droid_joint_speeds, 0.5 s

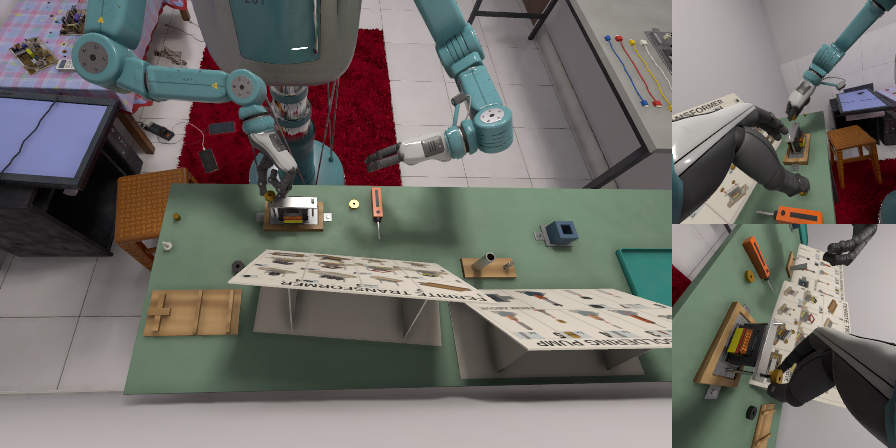R joints 60 21 -85 108 7 -71 19, 494 -13 917, 55 -31 -78, 51 86 2, 11, tips 15 28 124, 15 62 126, 7 45 63. L joints 29 41 -11 85 104 -87 -44, 437 243 970, -26 -50 -83, -47 81 -34, 72, tips 15 -3 125, 23 -90 126, 6 -90 126. Torso joints 349. Base. Camera 868 86 1558, -42 6 -90, 3 100 6

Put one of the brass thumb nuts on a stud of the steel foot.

[-0.01, 0.00, -0.01, -0.02, -0.02, 0.02, 0.00, 1.00, -0.003, 0.000, 0.000, 0.000, 0.000, 0.000, 0.000, 0.000, 0.000, 0.00, 0.00, 0.00, 0.00, 0.00, 0.00, 0.00, 0.25, 0.000, 0.000, 0.000, 0.000, 0.000, 0.000, 0.000, 0.000, 0.000, 0.000, 0.000, 0.000, 0.000]
